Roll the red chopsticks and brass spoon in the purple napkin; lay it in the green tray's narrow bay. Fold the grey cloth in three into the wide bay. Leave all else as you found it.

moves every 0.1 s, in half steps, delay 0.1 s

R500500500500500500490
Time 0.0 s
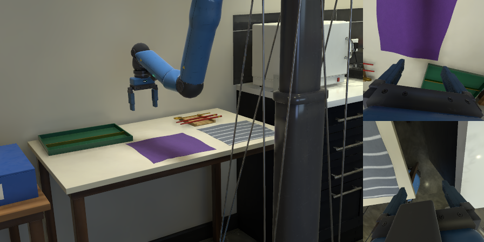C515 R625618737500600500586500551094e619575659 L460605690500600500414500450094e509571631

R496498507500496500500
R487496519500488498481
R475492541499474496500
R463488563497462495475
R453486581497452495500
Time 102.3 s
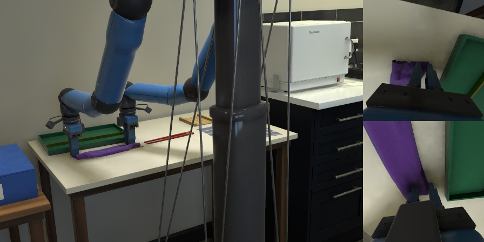C515 R444642682500600500451500587028e514578644 L392643655500600500450500587016e440573592

R500506498500498502493 L500504500500500500495
R500506498 L500504500
R503506497500500500487 L500504498
R503506495 L501504496500500498490
R503506495502500500492 L503504495
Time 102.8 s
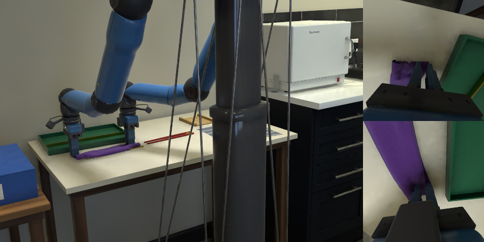C515 R445642681500600499450500587015e515578644 L392643655500600500450500587012e440573592

R506506493502500500493 L503504497
R506506493500500500495 L503504497
R506506493 L503504497
R506506493 L503504495500500500500
R506506491
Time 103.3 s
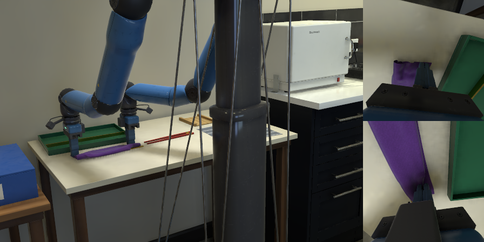C515 R445642680500600500450500587002e516579643 L393643654500600500450500587001e441574591

L503504495
R503506495
L500504498
hold
hold
L500500498500500500508
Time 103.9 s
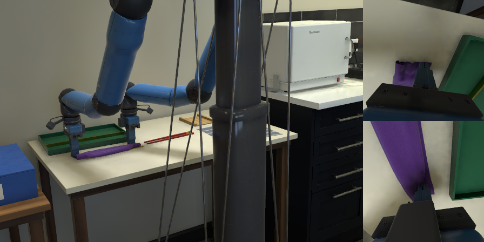C515 R446642679500600500450500587002e517579642 L393643654500600500450500587001e441575591

L500494498498500500512
L502488500
L502486500499500498518
L502490499497500497500
L502494500495500497510
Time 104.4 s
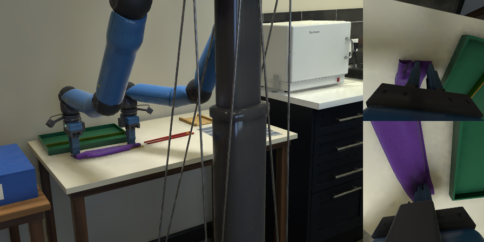C515 R446642679500600500450500587002e517579642 L394640653501600499450502587021e441574591

L504500499
L502502499496500499500
L502502500496500499500
L502502500497500497500
L502508500
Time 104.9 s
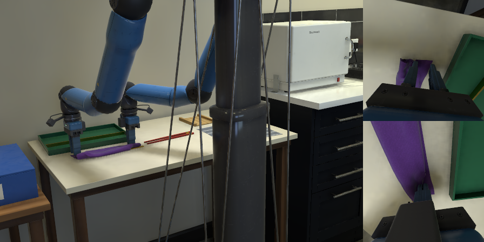C515 R446642679500600500450500587002e517579642 L394640653503600495450506587031e440573593

L500514500
L500514500
L500512500
hold
L500508498500500500490
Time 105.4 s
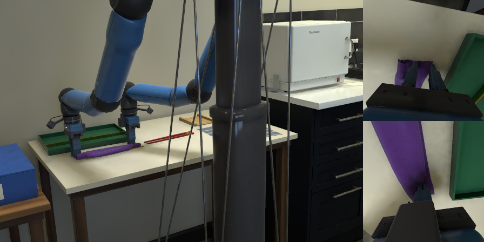C515 R446642679500600500450499587002e517579642 L394642653503600495450506587030e440572594

L501508496498500500490
L503508495498502500490
L504508493
L506508491500500500490
L504508491500498500490
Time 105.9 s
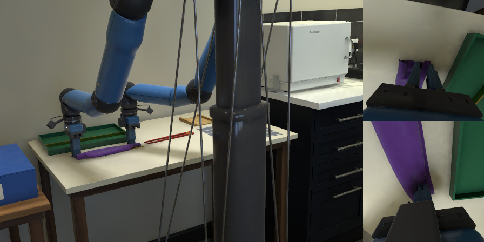C515 R446642679500600500450500587002e517579642 L395643653503600495451506587018e440573593

L504508491500500498491
L504508491500500498495
L504508491
L504508493
L504508493500500500500
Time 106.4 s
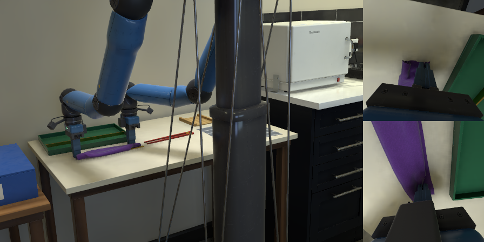C515 R446642679500600500450500587002e517579642 L396643651503600496451505587003e442575591

hold
L503508495
hold
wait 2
L503508497498500500497
hold
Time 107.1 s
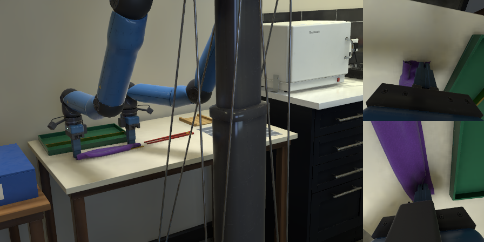C515 R446642679500600500450500587002e517579642 L396643651502600496451504587003e443576589

hold
L500508498499500498504
hold
hold
L500508498500500500490
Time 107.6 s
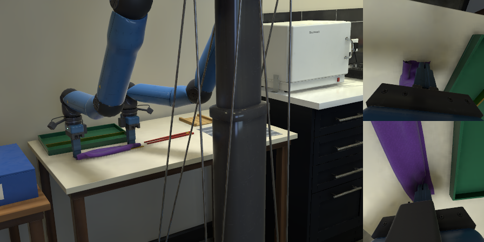C515 R446642679500600500450500587002e517579642 L396642651502600496451505587003e442575590

hold
hold
hold
hold
hold
R502502500 L501504496
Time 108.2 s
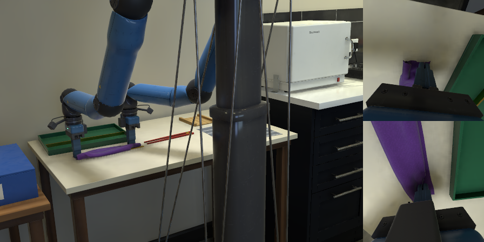C515 R446642679500600500450500587002e517579642 L396642651502600496451505587002e442575590

R502498499 L501500496500500500500
R500490498 L501490496502500500500
R500480498 L503480497506500501500
R503472495502502500500 L504472493507498504500
R506468491504502501500 L504466491507498504500
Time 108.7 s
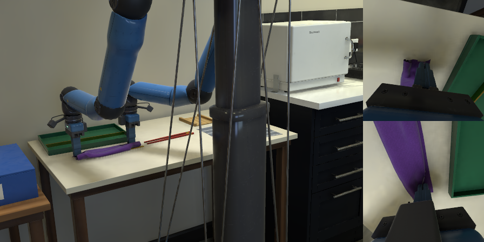C515 R446639679500600500450500587002e517579642 L396640650501600499451502587002e444577588

R507466487505500503500 L505462487507500504500
R510464484507500504500 L508462484509500504500
R513464481509500504500 L512464478511500507500
R514468477511500507500 L513464474511500507500
R518472471511500507500 L516468471509500506500
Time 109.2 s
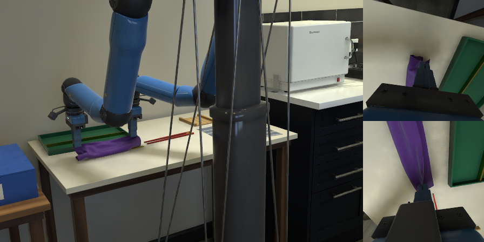C515 R449629674495600508451490587002e524583636 L399628644495600509450490586002e451582577

R518474470511500505500 L517472467509500504500
R516480469511500505500 L516478469511500505500
R516484471509500504500 L516484471509500504500
R514490479505500503500 L512490478505500503500
R508494485503500503500 L507494487503500503500
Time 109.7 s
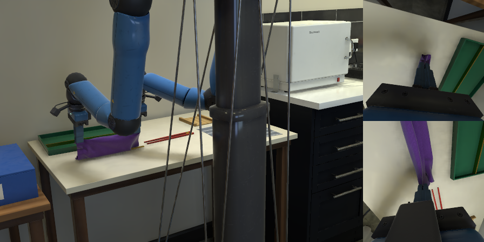C515 R454624666490598517452481585002e532585631 L403623637491598516451481585002e457585569

L503496495
hold
R500500500
hold
hold
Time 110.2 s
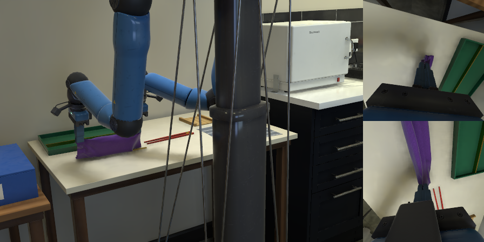C515 R454623665490598518452480585002e534586630 L404622636490598517451480585002e459586567

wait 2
L500500500
hold
R502500499 L500500498
R503502495 L504502493502500500500
R507504489502500500500 L507504487
R511506482504500501500 L512504478503502503500
R515510475504500501500 L518506470503502503500
R516512469505500503500 L522510464505500503500
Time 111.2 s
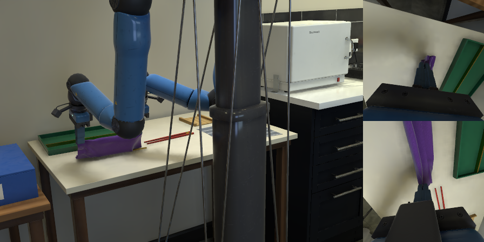C515 R456624662489598519452478585002e538586628 L406623632489597519452478585002e463587561

R519514468 L520512462505500503500
R519516468504500501500 L521514460504500501500
R518516470 L520516462502500500500
R518518470 L520520464
R516520469 L519524466
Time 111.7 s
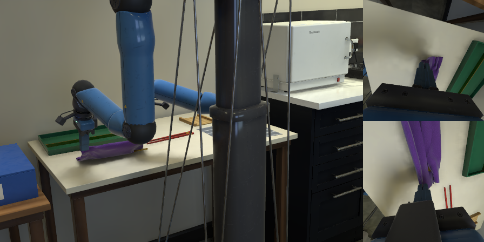C515 R460628654488597522452474584002e544587626 L411627623488597523452474584002e471588552

R516520469 L519524466
R516520469 L519524466
R516520471 L517524467
R515520473 L516522469
R514518477500500502500 L516520471
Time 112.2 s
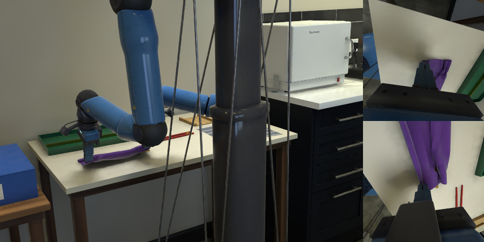C515 R465634646488597523452474584002e551588625 L416633613487597523452474584002e479587544

R514516479 L515518475
R512514478500500500500 L514518477
R511514480 L512516478
R511512482 L509514480
R508510485 L508510484
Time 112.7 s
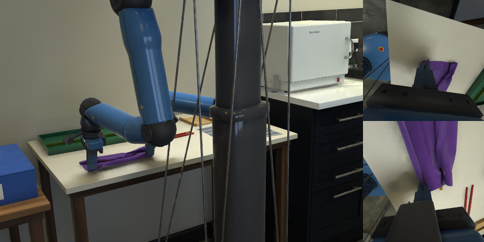C515 R469639639487597523452474584002e556587625 L420639606488597523452474584002e487585538

R507508489 L507508487
R504506493 L504504493
L503502497
L500500500502500500500
L500500500
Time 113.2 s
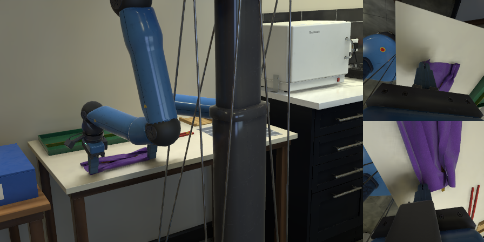C515 R470641637488597522452474584002e557587625 L422640603487597522452474584002e488584537

hold
hold
L500498500500500500510
L500496500500500500513
hold
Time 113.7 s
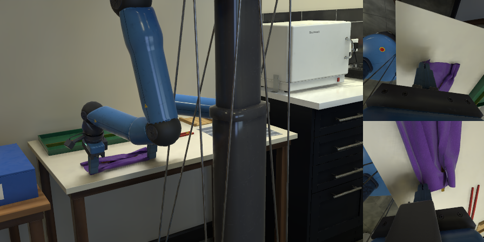C515 R470641637488597522452474584002e557587625 L422640603487596523452474584002e489584537

L500496498500500500518
L500496498498500500500
L500496498498500500504
L500490500496500499500
L500484500493500496504
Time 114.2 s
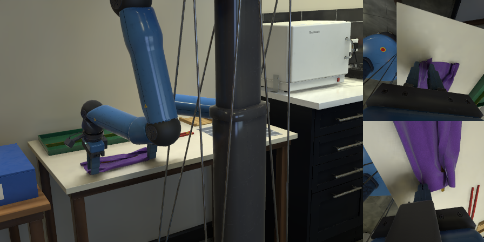C515 R470640637488597522452474584002e557587625 L422639603488597521452475584024e488584537

L498478508489500495500
L495478519487500493503
L489484534487500493500
L484492547487500493505
L481500559487500493500
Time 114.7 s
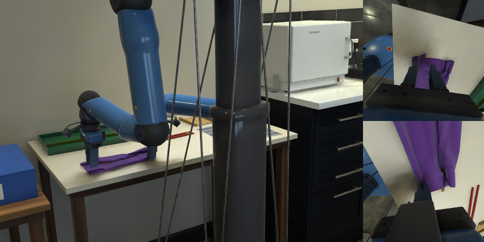C515 R470640637487597522452474584002e557587625 L420634609493599512451486586036e480586543

L478504562487500493500
L479504559489500493500
L483502551491500494500
L488500538495500497500
L494500523496500499500
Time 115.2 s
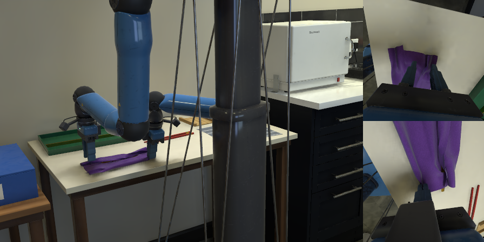C515 R470641637488597522452474584002e557587625 L414635625499600501451499587036e463587562

L498500510
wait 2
L500500500
L500500500500500500496
L502504500
L502508500
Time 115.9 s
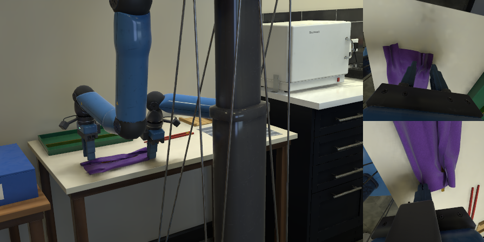C515 R470641637488597522452474584002e557587625 L414635626499600500451500587036e462587563

L501514502500500498500
L503518503
L503522505
L503522505
L503514503
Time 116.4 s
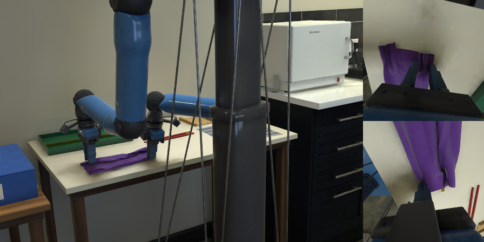C515 R470641637488597522452474584002e557587625 L414640627500600500451500587032e462587564

L502508500
hold
hold
L500500502500500500490
L500500500500500500490
